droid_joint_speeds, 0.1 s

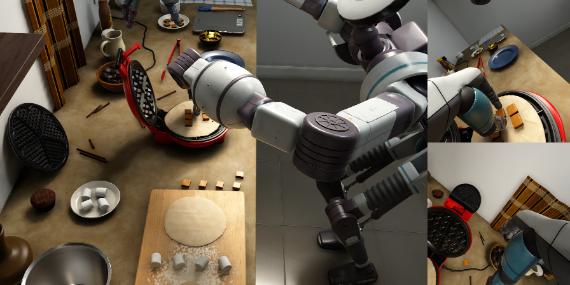R joints 144 35 -73 94 75 -97 55, 798 -95 313, 0 0 -100, 100 0 0, 119, tips 21 -14 152, 30 130 154, 6 130 155. L joints -31 136 73 104 131 -55 -44, 682 46 90, 0 -2 -100, 3 100 -2, 7, tips 21 -37 153, 24 -76 155, 8 -55 88. Torso joints 291. Camera 727 1212 999, -6 -74 -67, -100 9 0

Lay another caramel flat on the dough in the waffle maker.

[0.00, 0.00, 0.00, 0.00, 0.00, 0.00, 0.00, 0.00, 0.000, 0.000, 0.000, 0.000, 0.000, 0.000, 0.000, 0.000, 0.000, -0.04, 0.00, 0.01, 0.01, -0.03, 0.01, 0.01, 1.00, 0.000, 0.000, 0.000, 0.000, 0.000, 0.000, 0.000, 0.000, 0.000, -0.002]
